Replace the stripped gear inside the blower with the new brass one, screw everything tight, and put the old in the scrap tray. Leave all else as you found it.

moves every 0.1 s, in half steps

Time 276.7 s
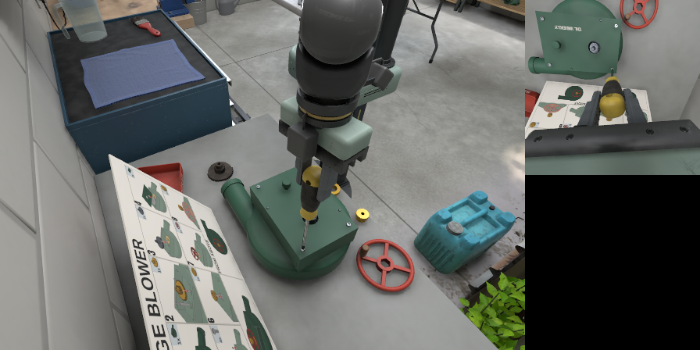C548 R514583320499600494561496421032e531530412

R500508500499592494500
R500508500499612494500
R501508497500616493500
R501508497500616493500e516508493
R500506500499616494500e518500494
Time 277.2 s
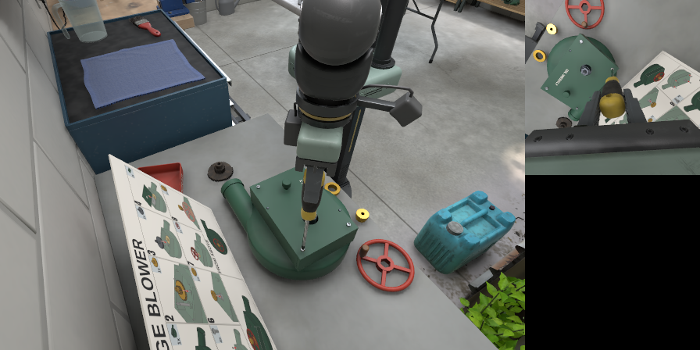C548 R514584320499600494466494406032e534530412

R500506500499616494500
R499506498499614491500
R500506500499614491500
R502506499499616494500
R502506499500616493500
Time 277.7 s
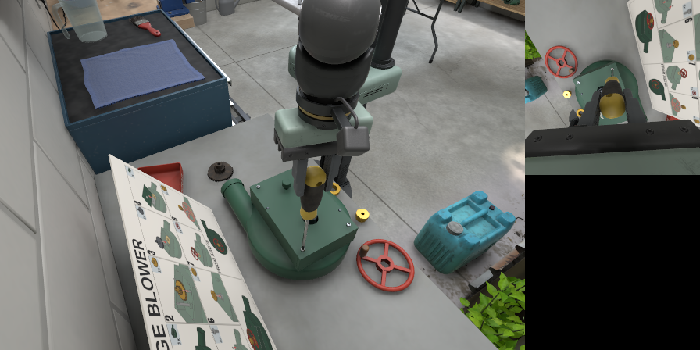C548 R514584320498600493401498489032e537530411

R501506497499614491500
R502506499498614492500
R502506499499616494500
R502506499499616491500e515510494
R499506498499616491500
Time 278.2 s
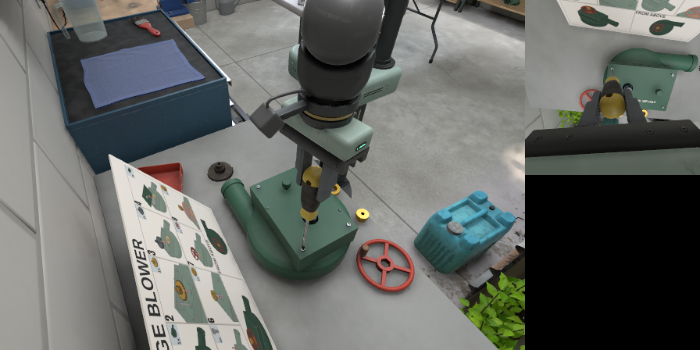C548 R514584320499600494446505584032e539531410

R502506499499616494500
R502506499499614494500
R499506498498614492500
R501506497498616492500
R501506497499616494500
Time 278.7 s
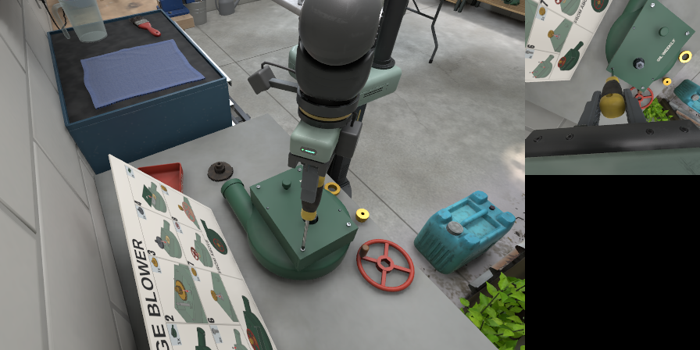C548 R514584320499600494552506586032e541533409

R501506497499608494500
R499506498500566496500
R500506500499522498500
hold
hold
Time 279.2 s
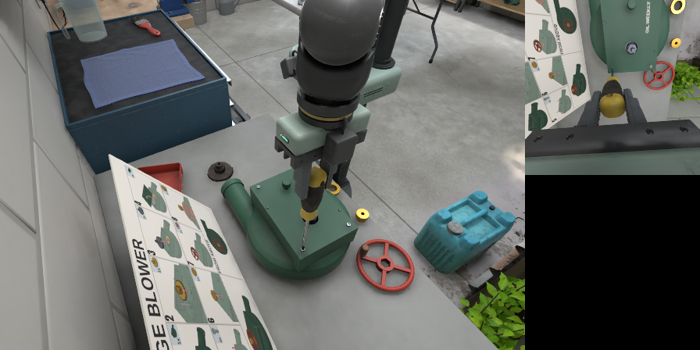C548 R514584320499600494587504549032e542533409

R501502497
R501498497
R500494500
R500492500500492500500
R500492500499452503500
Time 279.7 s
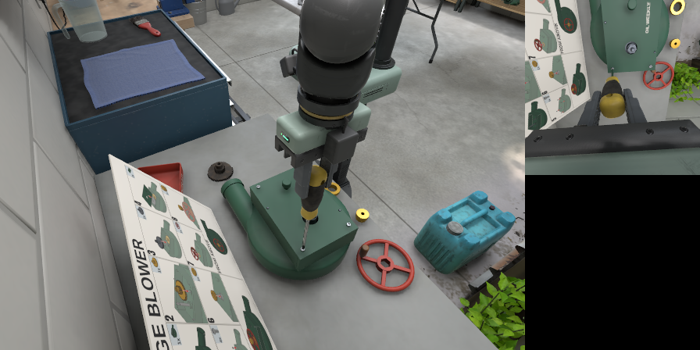C548 R514583320499600494586504551032e542534409

R500498500501408506500
R501498502501388506500
R500500500501386506500
R500500500501386506500e502498503
R500500500501386506500
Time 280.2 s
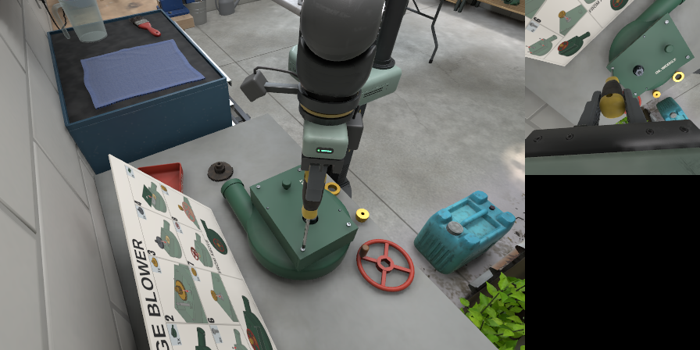C548 R514583320499600494502506600032e541532410

R500500500502386508500
R498500501501386509500
R500500500501386506500
R500498500501386506500
R498500501501386506500
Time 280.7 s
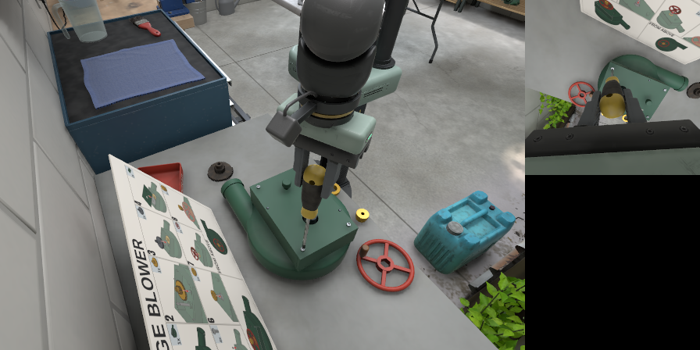C548 R514583320499600494411502546032e538531411

R501498502501386506500
R500500500501386506500
R500502500500386507500
R500500500500386507500
R500498500502386508500
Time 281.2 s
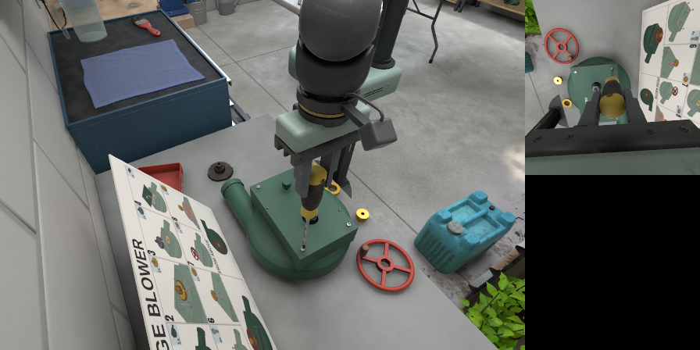C548 R514583320499600493419496442032e535530412

R499500498502386508500
R500500500501386506500
R501500502501386506500
R500500500500384507500
R502500499500386507500e496498498
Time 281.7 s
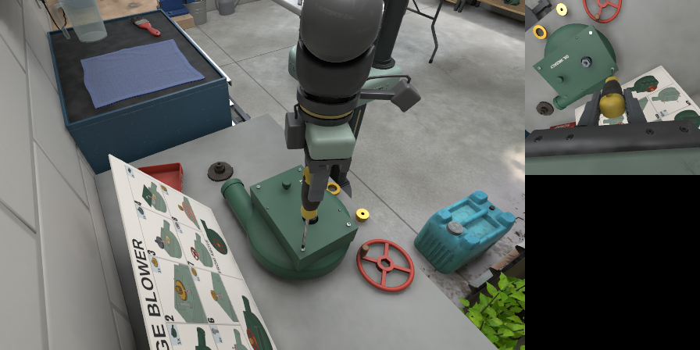C548 R514583320499600494517494402032e532530412

R502500499501394506500
R502504499502434503500
R498506501500478500500
R500508500
R500506500500508500500
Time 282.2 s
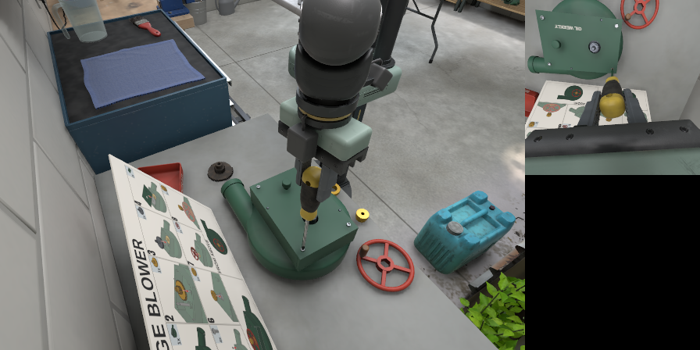C548 R514584320499600494563496423032e531530412

R500506500501550497500
R500506500499594494500
R500506500499612494500
R501506497500616493500
R501506497499616491500
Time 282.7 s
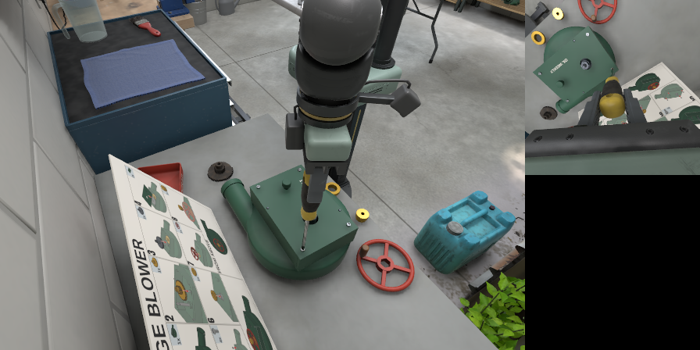C548 R514584320499600494487494401032e533530412

R500506500498616492500
R502506499499616494500
R501506497500616493500e518508494
R500506500499616491500
R502506499498616492500
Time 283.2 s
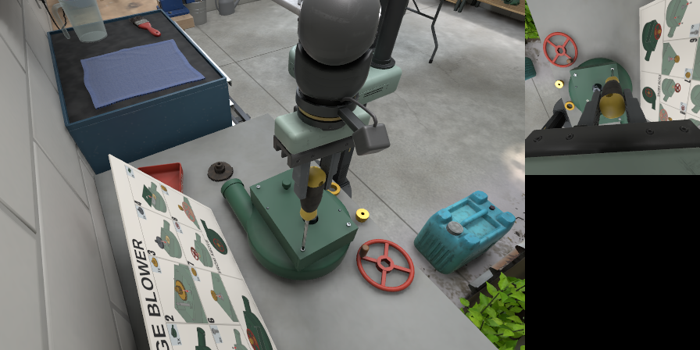C548 R514584320499600493406497467032e537530411

R502506499499618494500
R501506497500618493500
R499506498499616491500
R500506500498616492500
R502506499499616494500
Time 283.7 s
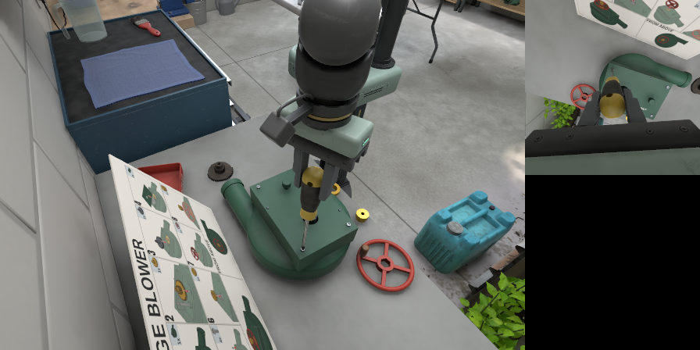C548 R514584320499600494429504570032e539531411

R502506499499616494500
R499506498498616492500
R499506498498616492500
R501506497499616491500e512512493
R502506499499618494500
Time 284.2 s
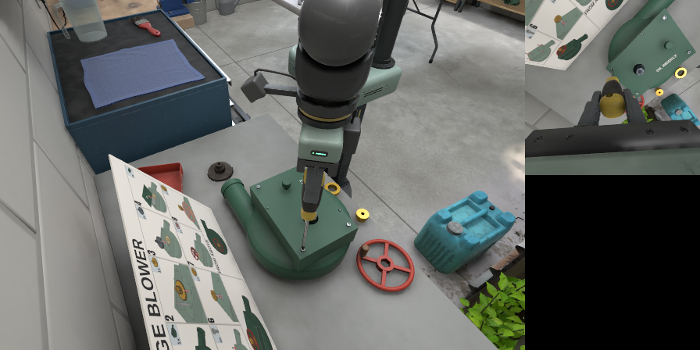C548 R514584320499600494531506595032e541533409

R502506499499618494500
R499506498499608494500
R501506497500566496500
R502506499500524500500
hold
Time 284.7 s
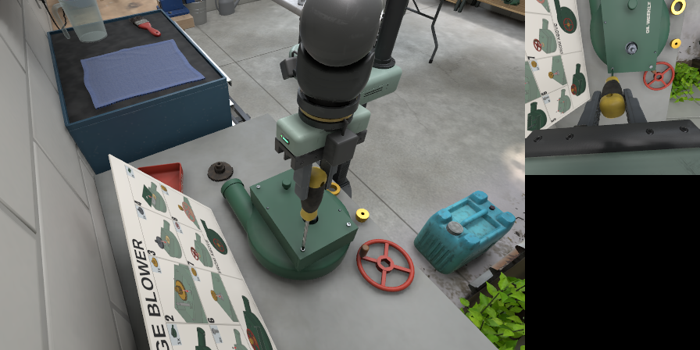C548 R514584320498600494587504549032e543533409

hold
R499502498
R499498498
R500494500
R500492500500492500500
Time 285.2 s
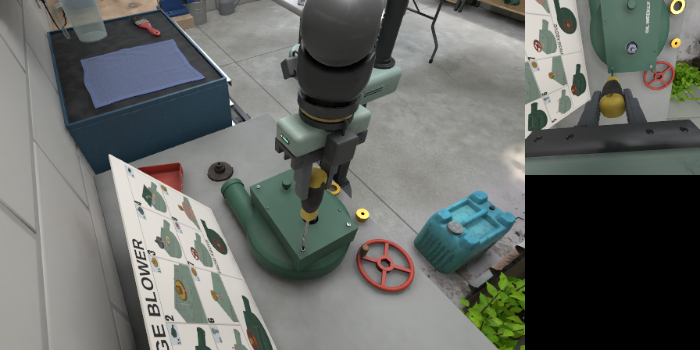C548 R514584320498600495587504549032e543534409

R500494500499452503500
R500498500500408504500
R501498502501388506500
R500500500502386508500
R500500500501386506500
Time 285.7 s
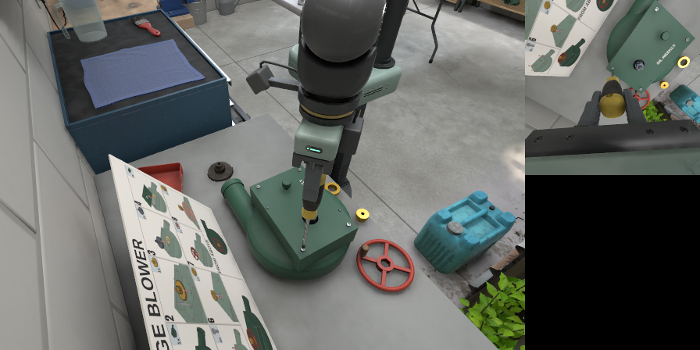C548 R515583320498600494524506597032e541532409

R500500500501386506500
R498500501501386506500e498498504
R500500500501386506500
R500500500501386509500
R498498501500386507500
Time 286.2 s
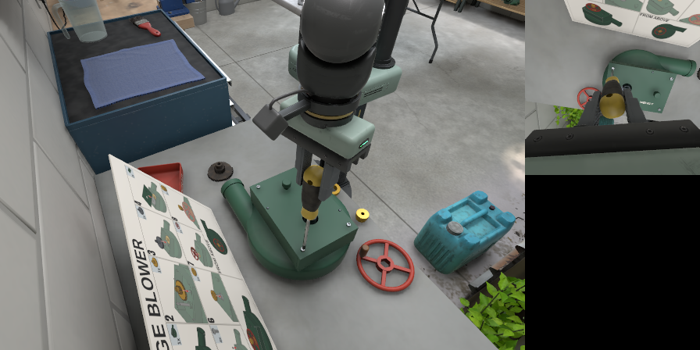C548 R514583320498600494424503565032e539531410

R501498502501386506500
R500500500502386508500
R500500500502386508500
R500500500501386506500
R500500500501386506500
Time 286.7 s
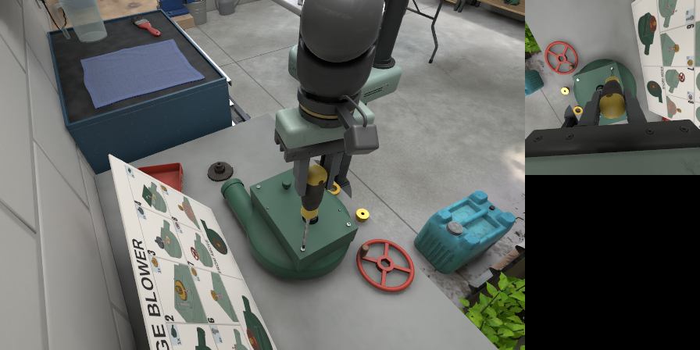C548 R514583320499600494408497461032e536530411

R500500500500384507500
R500500500500384507500
R500498500501386506500
R500498500501386506500e496508498
R500500500500386507500
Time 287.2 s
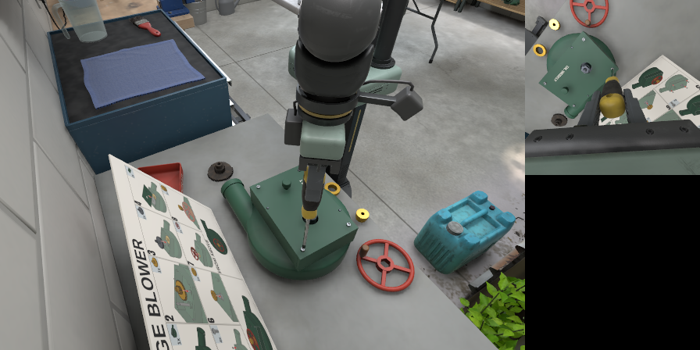C548 R514583320500600494495494400032e533530412

R500500500501386509500
R500500500501394506500
R500504500502436503500
R500506500501478502500
R502508499
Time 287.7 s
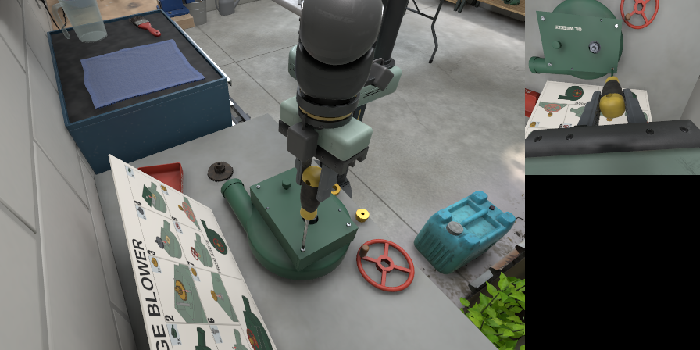C548 R514584320499600494563496422032e532531412

R500508500499508498500
R500506500500550496500
R500506500499594494500
R502506499500612493500
R502506499500616493500
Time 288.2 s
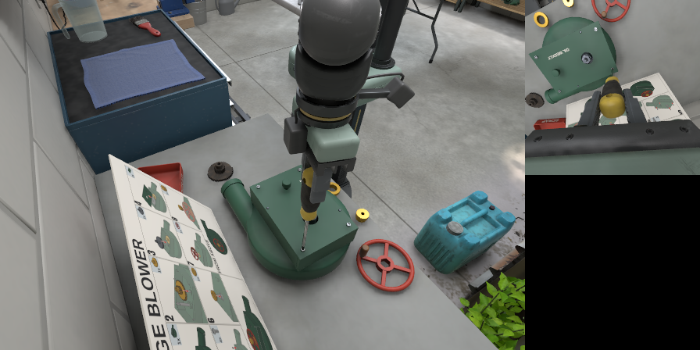C548 R514584320499600494509494401032e533530412

R502506499500616493500
R500506500498616492500
R500506500498616492500
R501506497499616491500
R501506497500616493500
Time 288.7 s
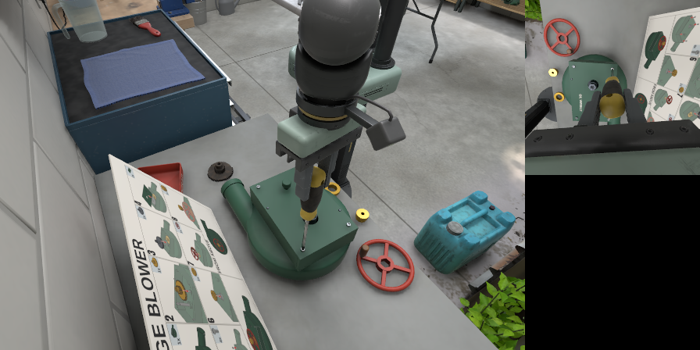C548 R514584320499600493415496447032e536530411

R502506499500616493500e517504497
R502506499498618492500
R502506499498616492500
R501506497499616491500
R501506497499616491500
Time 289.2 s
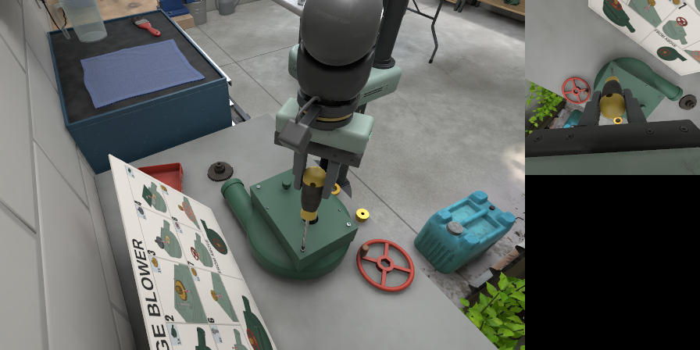C548 R514584320499600494415502552032e539531411

R502506499499616494500
R502506499499618494500
R499506498498618492500
R499506498498616492500e513510495
R502506499499616494500
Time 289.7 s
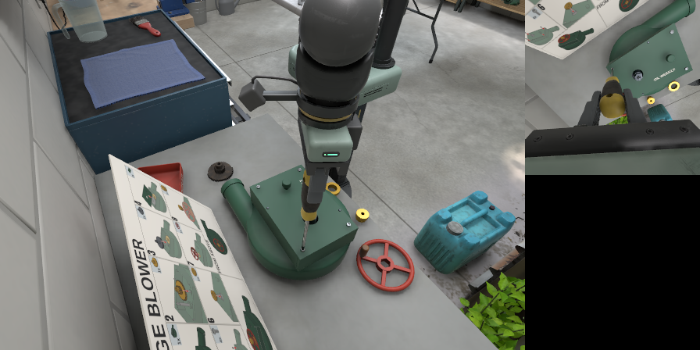C548 R514584320499600494509506599032e541532410

R502506499499616494500
R499506498498616492500
R499506498499608494500
R501506497500568496500
hold
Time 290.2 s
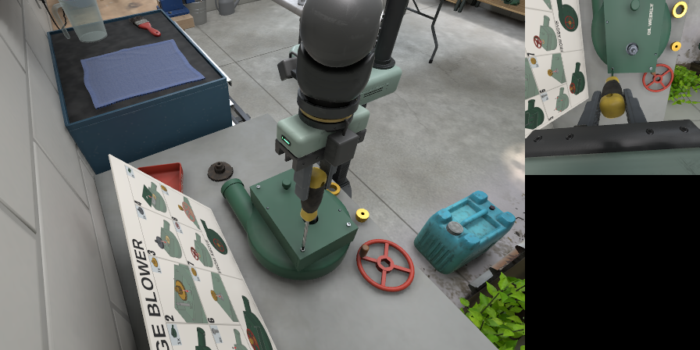C548 R514584320499600494586504551032e543534409

R500506500500506500500
R502506499500502500500
hold
R499506498
R499502498
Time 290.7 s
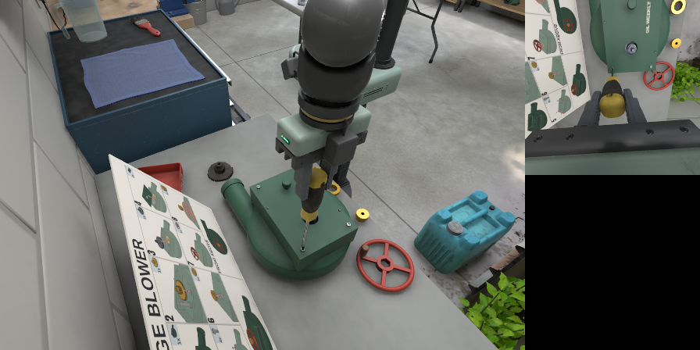C548 R514584320498600494587504549032e543534409

R500498500
R500494500
R500492500500492500500
R500494500501452502500
R500498500501408506500
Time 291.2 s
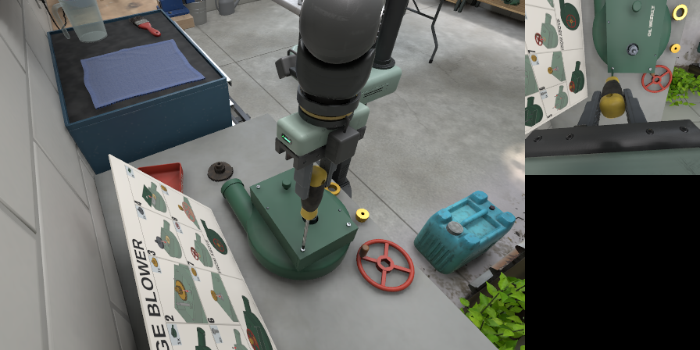C548 R514583320499600495578504562032e542534409

R500498500500388507500
R500500500501386506500
R498500501501386506500
R500500500501386506500e499496503
R501498502501386506500
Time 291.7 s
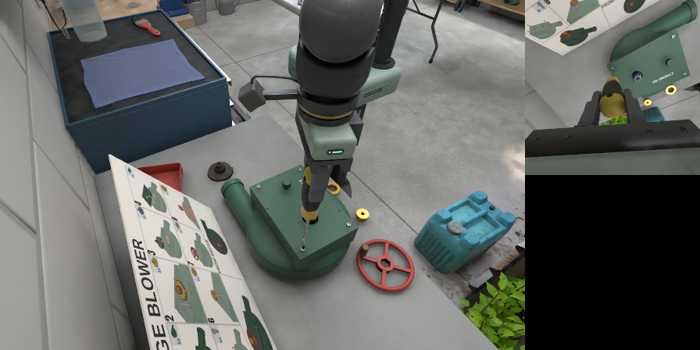C548 R514583320499600494480506598032e541532410

R501500502502386508500
R498500501501386509500
R500500500500386507500
R500500500501386506500
R500500500501386506500
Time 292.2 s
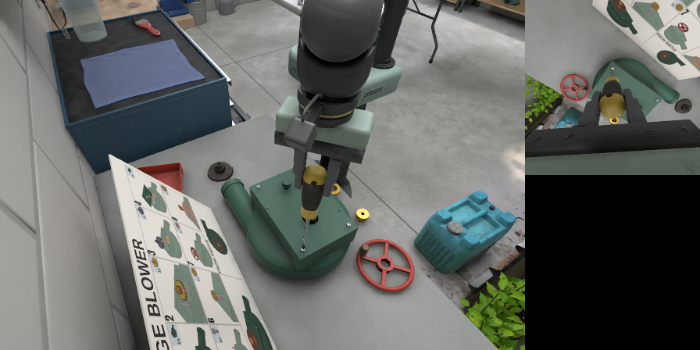C548 R514583320499600493403501526032e538530411

R500500500501386506500
R500498500502386508500
R500500500501386509500
R500500500500386507500
R500498500501386506500e495504499
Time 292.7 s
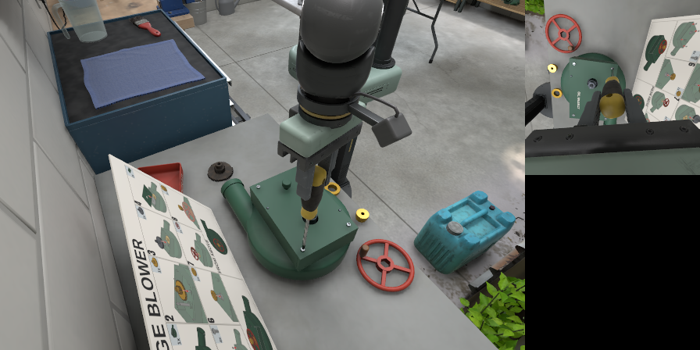C548 R515583320499600493434495425032e535529412

R499500498501386506500
R502500499501386506500
R498500501500386507500
R500500500500384507500
R500500500501392506500
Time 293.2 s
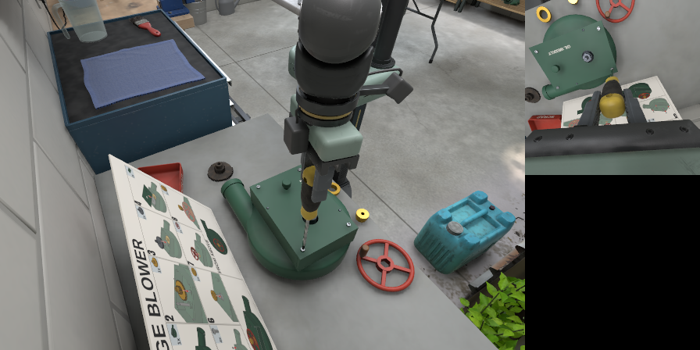C548 R514583320499600494538495408032e533530412

R500504500500436504500
R500508500501480502500
R500506500500496500500
R500506500500508500500
R500506500501550497500
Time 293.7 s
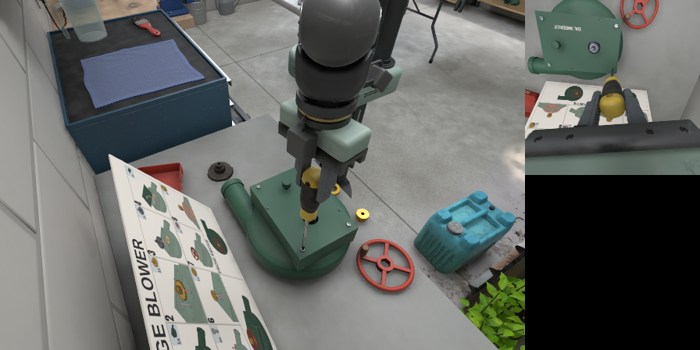C548 R514584320499600494561496421032e532530412

R502506499499592494500
R500506500499612494500
R502506499500616493500
R501506497499616491500
R500506500498616492500e516500495
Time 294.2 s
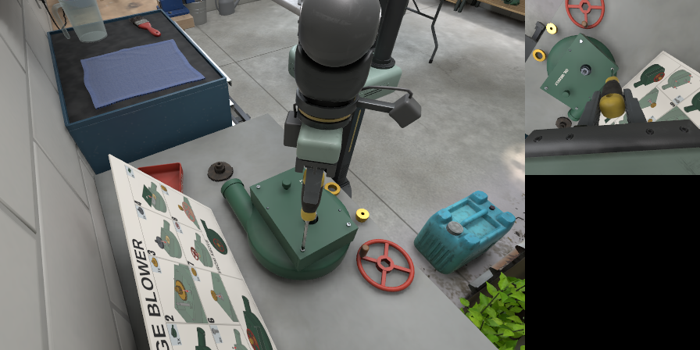C548 R514584320499600494466494406032e534530412

R502506499499616494500
R502506499500618493500
R502506499499618491500
R500506500498616492500
R502506499500616493500
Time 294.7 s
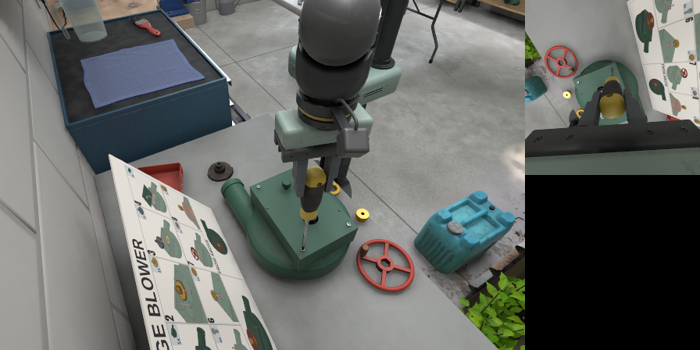C548 R514584320499600493401498489032e538530411

R501506497500616493500
R502506499498616492500
R500506500498616492500
R501506497499616491500e513510495
R501506497499616491500
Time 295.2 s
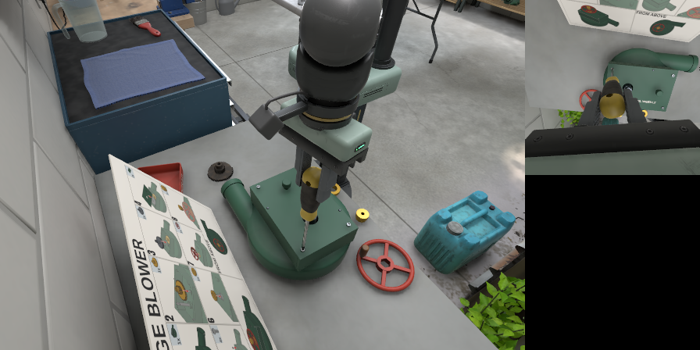C548 R514584320499600494446504584032e540532410

R502506499499618494500
R502506499499616494500
R501506497499616494500
R499506498498616492500
R500506500498616492500
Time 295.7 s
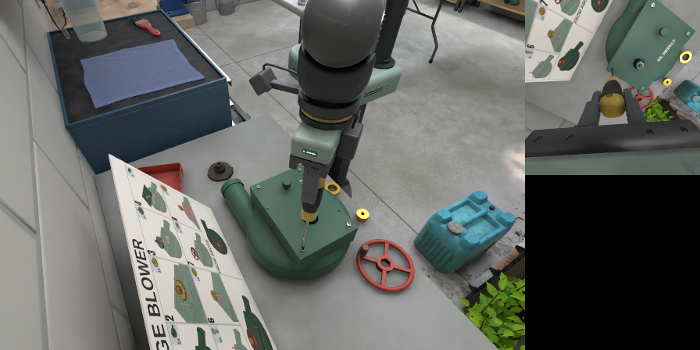C548 R514584320498600494551506586032e542533409

R502506499499608494500
R501506497500568496500
hold
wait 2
R502502499
R502498499
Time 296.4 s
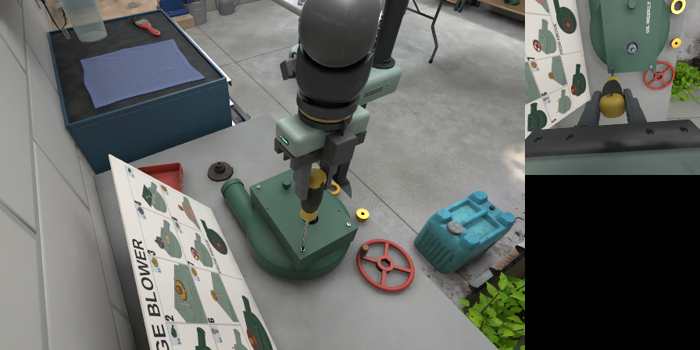C548 R514584320499600494587504549032e543534409

R500494500
R500492500500492500500
R500494500499452503500
R500498500501408506500e500500500
R500498500501390506500
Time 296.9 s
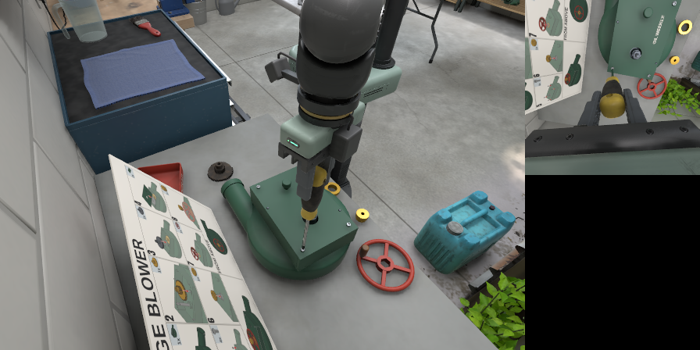C548 R514583320498600494563505577032e542533409

R502500499501386506500
R500498500501386506500
R498498501501386506500
R498500501500386507500
R501500502500386507500
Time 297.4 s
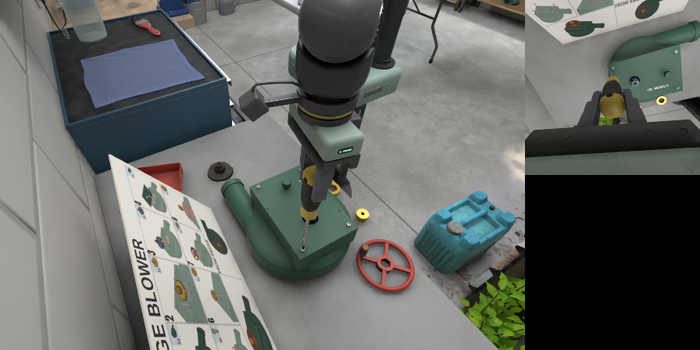C548 R514583320499600494459505591032e540531410

R503500501502386508500
R500500500502386508500
R500500500501386506500
R500498500501386506500e498500504
R498500501501384506500
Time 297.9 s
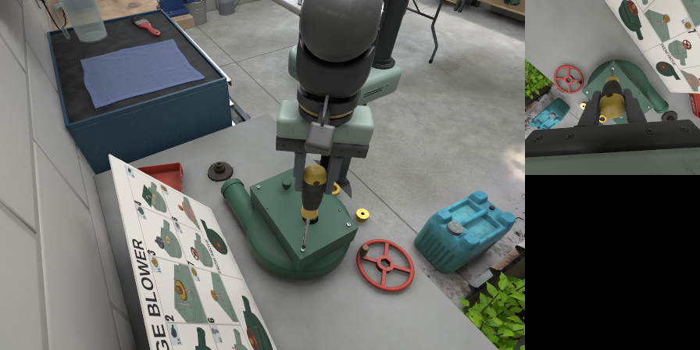C548 R514583320499600494400499504032e538530411

R500502500502384508500
R500500500500386507500
R502500499500386507500
R500498500501386506500
R499500498501386506500
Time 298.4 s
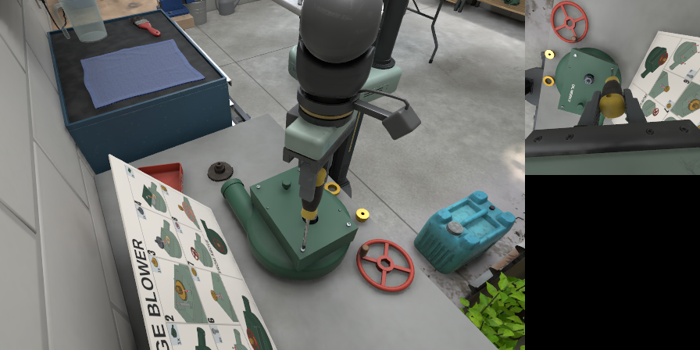C548 R514583320499600494452494412032e535530411

R500502500501386506500
R501500502500386507500
R500498500500386507500
R500500500501394506500
R499504498500434504500
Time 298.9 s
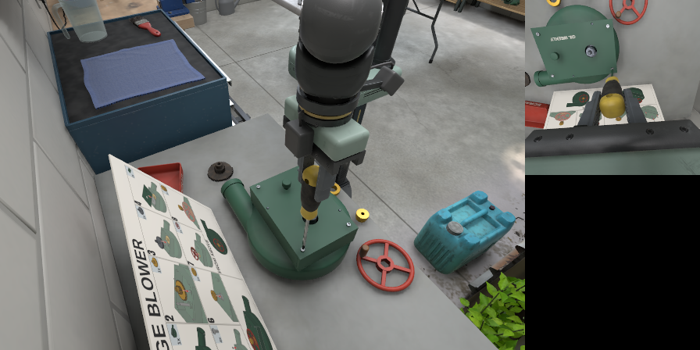C548 R514583320499600494555496417032e532530412

R500506500
R500506500500498500500
R499508498500506500500
R500506500501540497500
R500506500500576496500
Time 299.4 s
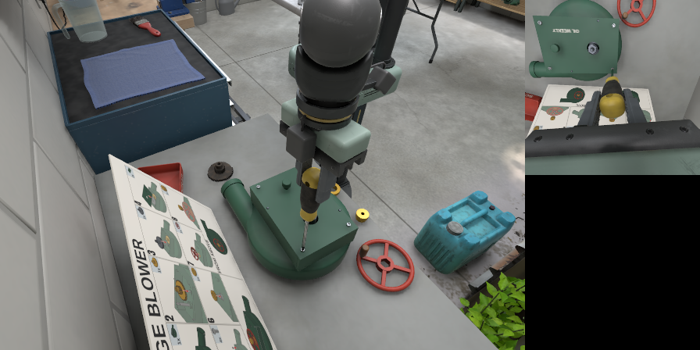C548 R514584320499600494552495415032e532530412

R502506499499590494500e517500497
R502506499499594494500
R502506499500594496500
R501506497500594493500
R499506498499594494500
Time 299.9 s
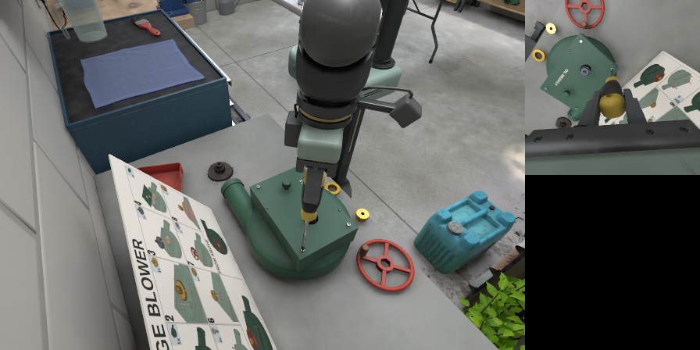C548 R514584320499600494468494405032e535530411

R502506499499596494500
R502506499499596494500
R502506499499590494500
R500506500500556496500
R499506498501522497500
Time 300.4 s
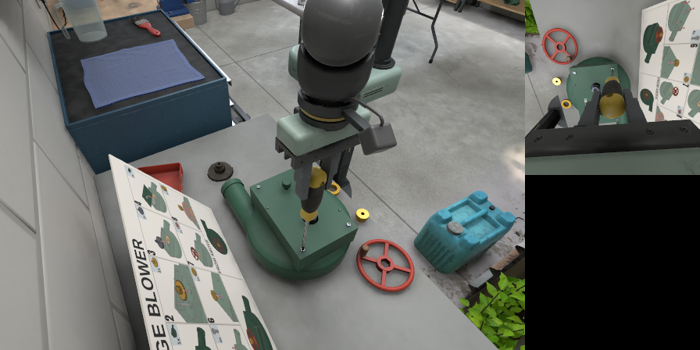C548 R514584320498600493412495453032e537530411

hold
hold
R500504500500498500500
R500502500500492500500
R500500500500492500500
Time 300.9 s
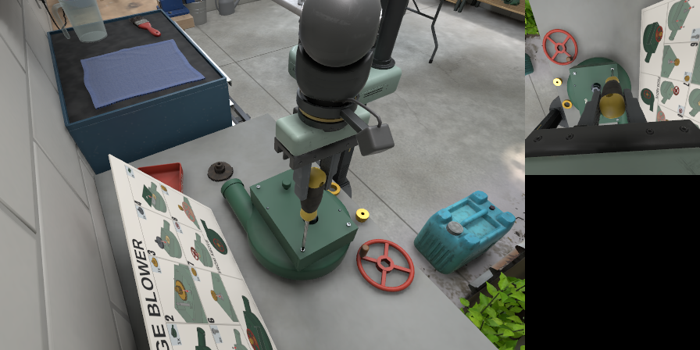C548 R514584320499600494412496452032e537530411

R502494499
R504478502500494500500
R509464507500480500500
R524464513501446502500
R538474517505414504500
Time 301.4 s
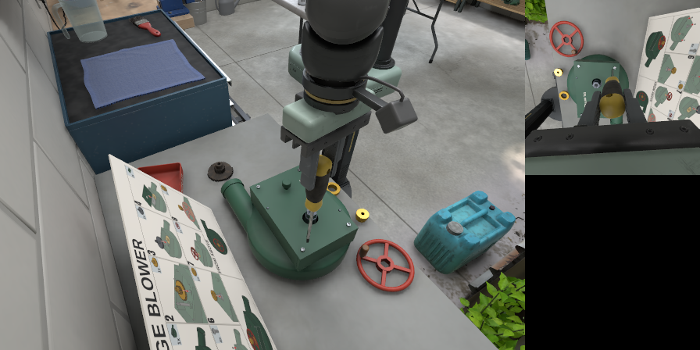C548 R517578321500600494426496433032e537527413

R546482519505398504500
R547486521505394504500e523466519
R547488523504394502500
R547494521504394502500
R545500520503396501500
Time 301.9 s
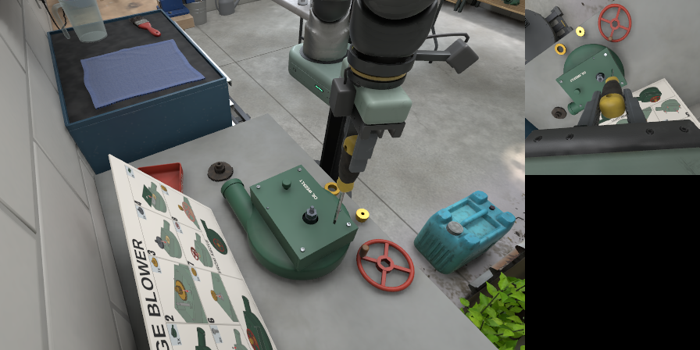C548 R530575327500600498517498402032e542519418

R544504518503400501500
R534504515503422501500
R522502510502448499500
R510502506502474499500
R504500502500492500500
